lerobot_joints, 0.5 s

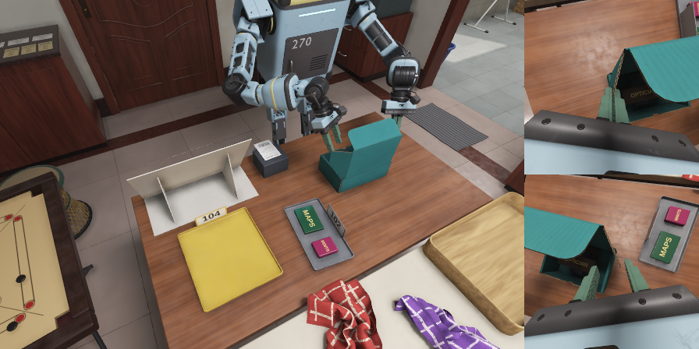R joints 67 34 -54 92 55 -79 18, 579 -175 224, 42 22 -88, 46 -89 -1, 46. L joints 64 18 -50 83 43 -84 20, 590 97 194, 39 -19 -90, -42 -91 1, 2. Torso joints 511. Base. Camera 1210 -723 916, -63 26 -73, 40 92 -2
{"right_j1.pos": 67.3, "right_j2.pos": 34.0, "right_j3.pos": -53.9, "right_j4.pos": 92.3, "right_j5.pos": 55.0, "right_j6.pos": -79.2, "right_j7.pos": 18.2, "right_grip.pos": 42, "left_j1.pos": 64.1, "left_j2.pos": 18.2, "left_j3.pos": -50.1, "left_j4.pos": 82.9, "left_j5.pos": 42.7, "left_j6.pos": -84.2, "left_j7.pos": 20.4, "left_grip.pos": 2, "t1.pos": 510.7, "forward.pos": 0.0, "left.pos": 0.0, "turn_left.pos": 0.0}

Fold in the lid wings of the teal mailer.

{"right_j1.pos": 65.9, "right_j2.pos": 30.9, "right_j3.pos": -55.1, "right_j4.pos": 86.1, "right_j5.pos": 52.7, "right_j6.pos": -74.9, "right_j7.pos": 15.9, "right_grip.pos": 31, "left_j1.pos": 64.1, "left_j2.pos": 18.2, "left_j3.pos": -50.1, "left_j4.pos": 82.9, "left_j5.pos": 42.7, "left_j6.pos": -84.2, "left_j7.pos": 20.4, "left_grip.pos": 0, "t1.pos": 510.8, "forward.pos": 0.0, "left.pos": 0.0, "turn_left.pos": 0.0}
